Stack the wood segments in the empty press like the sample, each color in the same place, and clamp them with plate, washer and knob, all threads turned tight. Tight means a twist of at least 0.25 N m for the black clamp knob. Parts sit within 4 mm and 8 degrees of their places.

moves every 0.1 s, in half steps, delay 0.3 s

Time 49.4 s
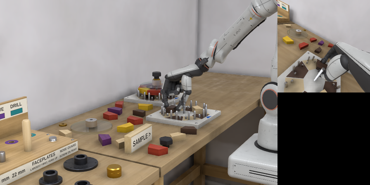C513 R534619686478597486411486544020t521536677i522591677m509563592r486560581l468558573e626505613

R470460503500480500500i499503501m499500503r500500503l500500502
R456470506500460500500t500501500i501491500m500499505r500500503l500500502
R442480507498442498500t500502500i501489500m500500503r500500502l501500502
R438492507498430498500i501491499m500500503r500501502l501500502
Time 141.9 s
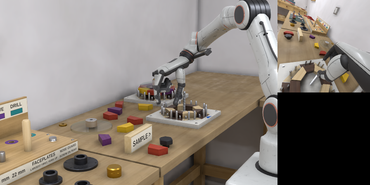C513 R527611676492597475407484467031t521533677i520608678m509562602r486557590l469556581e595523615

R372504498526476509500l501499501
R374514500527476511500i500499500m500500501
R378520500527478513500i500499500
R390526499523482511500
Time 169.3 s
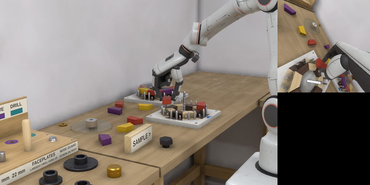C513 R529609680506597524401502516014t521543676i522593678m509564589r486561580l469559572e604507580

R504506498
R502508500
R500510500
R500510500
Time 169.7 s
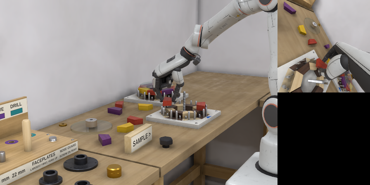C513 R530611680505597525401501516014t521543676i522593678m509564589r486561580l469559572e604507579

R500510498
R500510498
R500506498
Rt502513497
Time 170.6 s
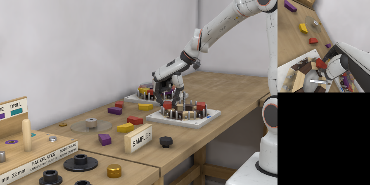C513 R530614680505597525401501516014t521543676i522593678m509564589r486561580l469559572e604507581

R498498500t500499500i500501500
Rt500499500i500502500
Rt500498500i500502500
R502496498t500498500i500503500
R502494498t500493500i500505500m500499505r500499502l500499502
R502490498i500504500m500499508r500500505l500499505
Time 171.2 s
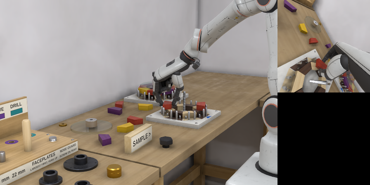C513 R529614680505597525401501516017t521540677i522594678m509564589r486561580l469559572e603507581

R502482500m499499508r500498506l500498505
R502472500t500499500m499500509r500495507l501497508
R494466506m500500503r500497508l501498506
R477464519498500500500m500500503r500499507l501500504
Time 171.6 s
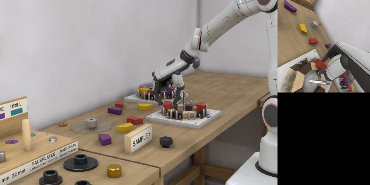C513 R529613680505597525401501516025t521535677i522599678m510563593r486560582l468559574e604507580

R452470538498498502500m500500503l501500502
R429480559498496504500r500500502l501500502
R415490574496494504500m500500503r500500501
R410502578496494506500m500500502l500499501
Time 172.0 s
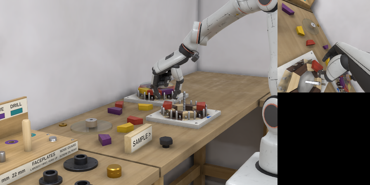C513 R527607682505597524401501516027t521533677i522600678m509563600r486557591l469556582e603507580

R409512576496494508500m500500502
R408518578498494510500
R411524576498494510500m500500501
R417530572498494508500
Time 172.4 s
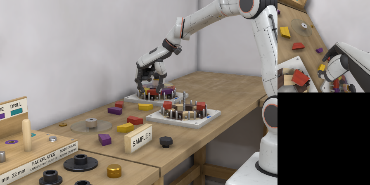C513 R509605697502598521401499512026t521534677i522600678m509562604r486557594l470556584e593514598

R425534564498494508500
R438532553
R454526540502498506500
R469520523
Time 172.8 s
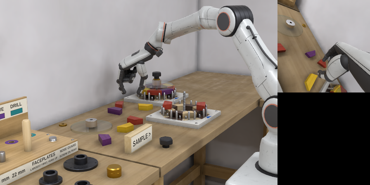C513 R489610713497598517400496508026t521534677i522600678m509562605r486557594l469555584e579531617

R483514513
R494504504502500504500
hold
hold
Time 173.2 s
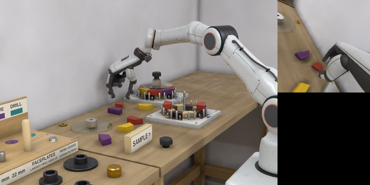C513 R478617721495599516400494506026t521534677i522600678m509562605r486557594l469555584e571547628

hold
hold
R502496500
hold
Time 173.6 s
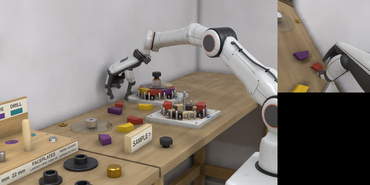C513 R477618722493598516400492506026t521534677i522600678m509562605r486557594l469555584e571547628

hold
hold
R500514498t500504500i499495500
R500528498t500505500
R500532496498500500500t500505500i500494500
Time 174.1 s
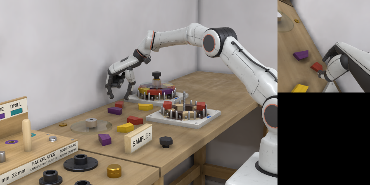C513 R478617722493598517400492506026t521534677i522600678m509562605r486557594l469555584e571547628

R502522498t500504500i500494500
R502514498t500504500i500494500
R502504498t500504500i500494500
Rt500502500i500496499
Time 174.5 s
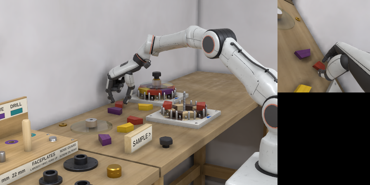C513 R477623722493599516400492506019t521538677i521595678m509562605r486557594l469555584e571548629

Rt501507498i501491497m500500498r500500498l501501498
Rt501513496i502486495m500499495r500500496l501501496
Rt501515496i502485496r500500496
Rt501517496m500500495r500500496l501501496
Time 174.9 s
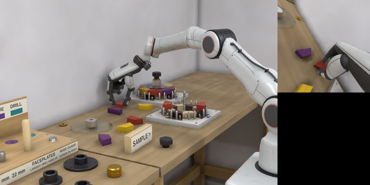C513 R477624722493598516400492506016t521540677i521592679m509562605r486557593l469555584e571549629

Rt501516496m500500495r500500496l501501497
R502494498r500500496l501501497
R504484496500502500500m500500496r500501496l500501497
R508468492500506500500m500500496r500501496l500501497
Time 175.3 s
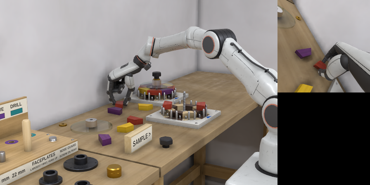C513 R477624722493599516400492506014t521540676i521590678m509562599r486557589l470557579e571549629

R519442479498518498500
R534426464496532496500m500500496r499501496l500501497
R548426450494542492500
R557442441491548486500m500501497r499501497l500501498
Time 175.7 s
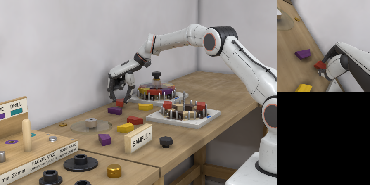C513 R479620721494599516401492510014t521541676i521590678m510562594r486558584l470558575e572546627

R559460439491548484500m500502498r500502498
R559474441493548484500
R560486445495548484500
R556492445495546484500
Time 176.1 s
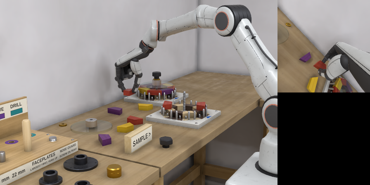C513 R490606710504599511409499541015t521541676i521590678m510563590r486559580l469559573e578528613

R555496443497546486500
R557496443501548488500
R559498443506548490500
R559498443508548492500
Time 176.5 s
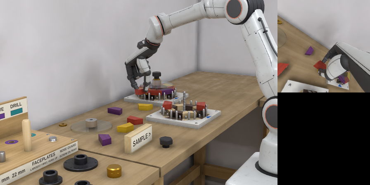C513 R503604698515599503429508570015t521541676i521590678m510564589r486560579l469559572e584517599

R563498439510550496500
R569500435512552497500
R579502424514556501500
R584502420512558503500
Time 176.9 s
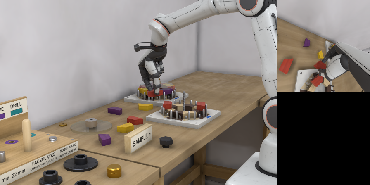C513 R516603686519598501459507591015t521541676i521590678m510564589r486560579l469559572e591511586

R583506424510552502500
R575512432506544500500
R552516452502528498500
R529516473498514496500
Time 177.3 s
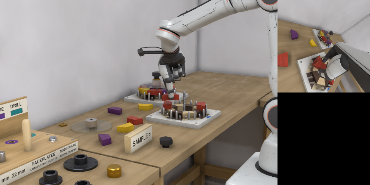C513 R533603670516599504500496600015t521541676i521590678m510564589r486560579l469559572e602506573

R512512489496506496500
hold
R502500500
hold
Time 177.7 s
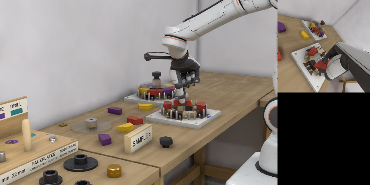C513 R543606661516599504517494598015t521541676i521590678m510564589r486560579l469559572e609505567

hold
hold
R502500500
hold
R500500500
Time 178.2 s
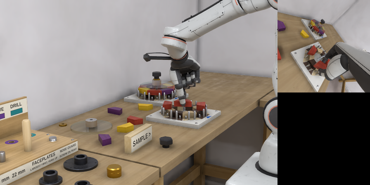C513 R543607661517599503518494598015t521541676i521590678m510564589r486560579l469559572e608506567

R500500500
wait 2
R502502500
R502506500
R502510500
R502510500
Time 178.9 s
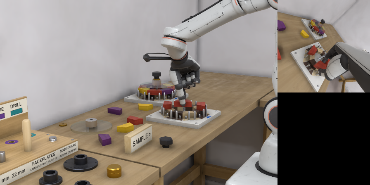C513 R543607661517599503518494598015t521541676i521590678m510564589r486560579l469559572e608506568

R502508500
R502506500
R502504502
R502502502
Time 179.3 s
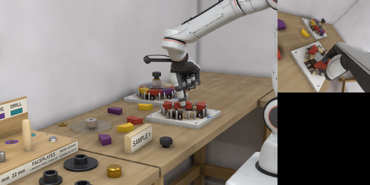C513 R543609661517599502518495598015t521541676i521590678m510564589r486560579l469559572e607506568

R502504502
R500508500
R500510500
R500510500
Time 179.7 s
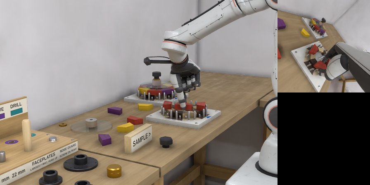C513 R543610661517599502518495598015t521541676i521590678m510564589r486560579l469559572e607506568

R502510498
R502510498
R500508498
hold
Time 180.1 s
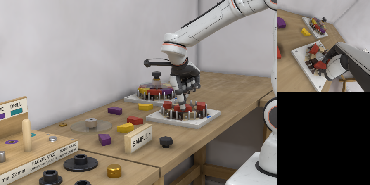C513 R543613662517599502518495598015t521541676i521590678m510564589r486560579l469559572e606506569

hold
Rt501513497i502488497r499501500
R502500498t501505499i501495499r500501500
R502498498t500499500i500501500r500499500
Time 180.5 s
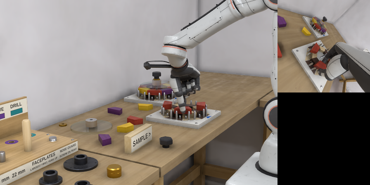C513 R543614661517599503518494598015t521541676i521590678m510564589r486560580l469559572e605506570

Rr500499500
Rt500498500i500501500
R500496500t500498500i500502500
R500492500t500495500i500505500m500500501l500500501
R502486502t500494500i500507500m500501505r500497504l500500504
R502476502t500496500m499497510r500498509l500499505
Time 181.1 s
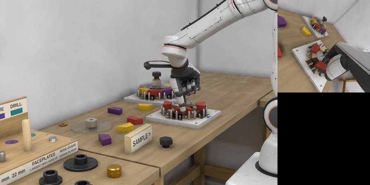C513 R543614661517599503518494598018t521539677i521593678m510564589r486559580l469559573e606506569

R498468500m499497511r500499507l501497508
R480462499500504500500m500497507r500500504l501497506
R456464500498510500500m500499505r500500503l501499503
R426476503494520498500m500500503r500500503l500500502
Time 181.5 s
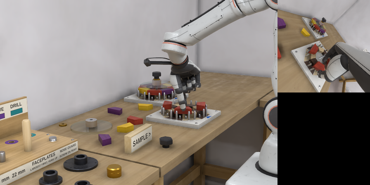C513 R543610661517599503518494598026t521533676i522600678m509562596r486557586l469559577e606506569

R402490505492528498500m500501503r500500503l501500502
R392508503490534498500m500501502r500500503
R396520503488538499500m500501502r500500503l501499502
R400532503488538499500
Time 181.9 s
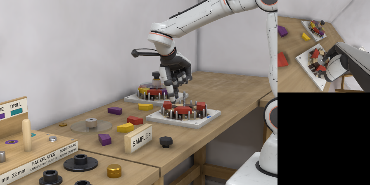C513 R531604661517599499529496596026t521533676i522600678m509560603r486557590l469556582e600507573

R404540504490536500500
R416544502490530502500
R432540501492524502500
R454532502496514502500
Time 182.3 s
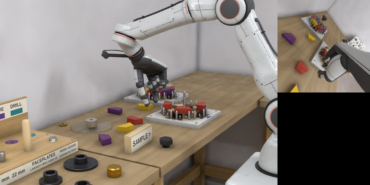C513 R508609661517598486554502584027t521533676i522600678m509561605r486557593l470555584e575517586

R476524501498506502500
R492512500
hold
R500498502500500502500
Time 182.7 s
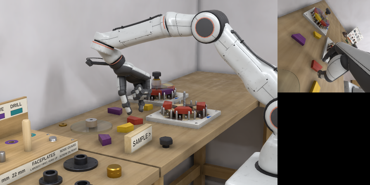C513 R495617661514597480566506575027t521533676i522600678m509561605r486557593l470555584e558531595

hold
R502498500
hold
hold
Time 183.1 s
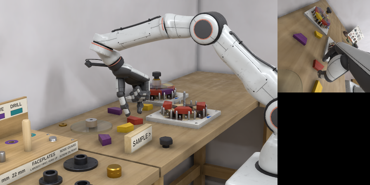C513 R494618661513597480567506574027t521533676i522600678m509561605r486557593l470555584e556532596

hold
R504496500
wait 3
R502514500t501502500i500496499
R500528498t501505500i500493499
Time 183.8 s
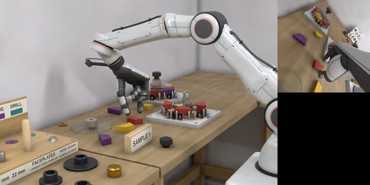C513 R494617661513597480566507574027t521533676i522600678m509561605r486557593l470555584e557532596

R500534498t500505500
R502526500t500504500
R502514500t500503500i500497500
Rt500503500
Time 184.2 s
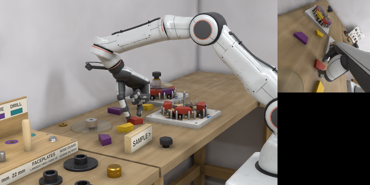C513 R494622661513597480566507574021t522536676i522596678m509561605r486557593l470555584e556533596

Rt500504500i500497500
Rt499500500i500501500
Rt500505499i500495499m500500499r500500499l500500499
Rt501510497i501490497m500500496r500500496l501500496
Rt501514496i501486496m500499495
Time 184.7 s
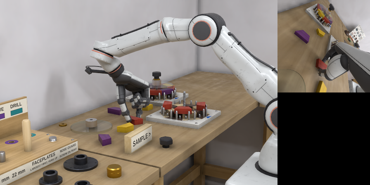C513 R494624661513597480567507574016t522540677i522593678m509561605r486557593l470555584e555534596

Rm500500495r500500496l501501496
R504496500t501513497i502487497m500500495r500500496l501501496
R506486502m500500495r500500496
R512474507m500500496r500501496l500501497
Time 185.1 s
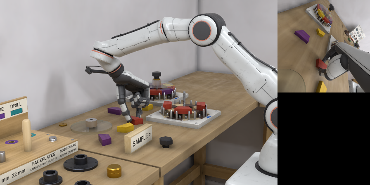C513 R494624661513597480567507574014t522541676i522592677m509561602r486557590l470555581e555534596

R529458517500494502500m500500496r500501496l500501497
R547444526500488500500m500500496r499501496l500501497
R564434537500480500500m500500496r499501496l500501497
R576432546500474500500
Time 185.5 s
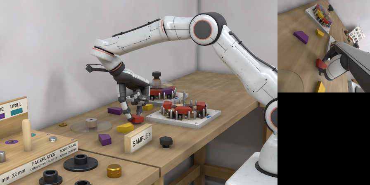C513 R495622661513597480566507574014t521542676i522592678m509561596r486557586l470557577e557532596

R584434548500472500500m500502498r500502498l500501498
R588438550502470498500
R591450554502470498500
R593464556502470498500m500501499r499502499
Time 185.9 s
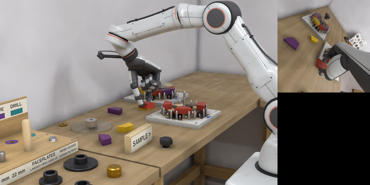C513 R508609670515597481555507583014t521542676i522592678m510561591r486558581l469558574e569523594

R597492556502470498500
R597516556502472500500
R582532548504478500500
R566536537504484500500
